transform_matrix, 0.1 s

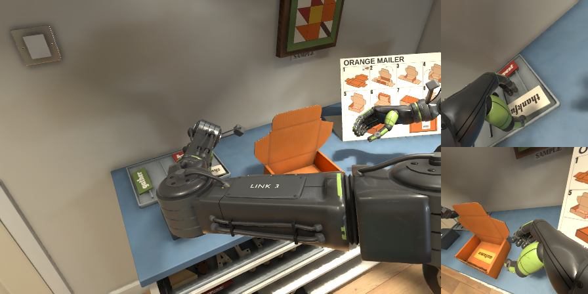R 424 -167 141, -2 81 -58, 100 3 0, 37, tips 15 21 124, 21 72 126, 3 72 126, -12 72 122, -27 75 109. L 618 282 35, 0 -1 -100, -100 4 0, 52, tips 16 -14 125, 24 -81 125, 6 -81 125, -10 -40 66, -21 -39 60. Base. Camera -55 514 620, 75 -33 -58, -42 -90 -4
right matrix: -0.016 1.000 -0.021 0.424 0.580 0.026 0.815 -0.167 0.815 0.001 -0.580 0.141; gripper: 0.037; thumb: 0.015 0.021 0.124; index: 0.021 0.072 0.126; middle: 0.003 0.072 0.126; ring: -0.012 0.072 0.122; little: -0.027 0.075 0.109
left matrix: -0.043 -0.999 -0.003 0.618 -0.999 0.043 -0.009 0.282 0.009 0.003 -1.000 0.035; gripper: 0.052; thumb: 0.016 -0.014 0.125; index: 0.024 -0.081 0.125; middle: 0.006 -0.081 0.125; ring: -0.010 -0.040 0.066; little: -0.021 -0.039 0.060
base: 0.000 0.000 0.000

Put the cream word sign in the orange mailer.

right matrix: -0.015 1.000 -0.021 0.425 0.580 0.026 0.814 -0.167 0.815 0.000 -0.580 0.141; thumb: 0.015 0.020 0.124
left matrix: -0.043 -0.999 -0.004 0.618 -0.999 0.043 -0.009 0.282 0.009 0.003 -1.000 0.028; gripper: 0.053; thumb: 0.015 -0.013 0.125; index: 0.023 -0.080 0.125; middle: 0.006 -0.081 0.126
